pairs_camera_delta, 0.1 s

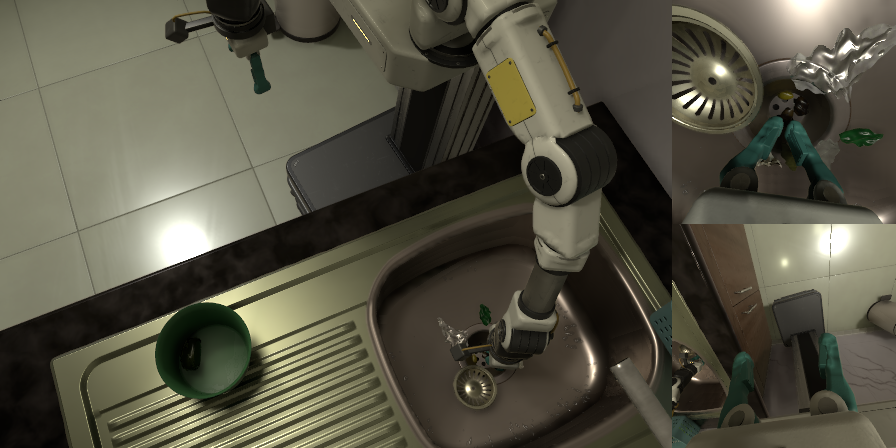R -129 -237 870, -1 38 93, -49 -81 33, 72. L 296 246 1105, 0 39 92, 11 -92 38, 4. Camera 1780, 1 -38 -92

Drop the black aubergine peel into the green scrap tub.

R: position x=+0 y=+0 z=+0 rotation rx=-0.1 ry=+0.0 rz=+0.0 | L: position x=+0 y=+2 z=+11 rotation rx=+0.6 ry=+0.6 rz=+1.3 grip=+3
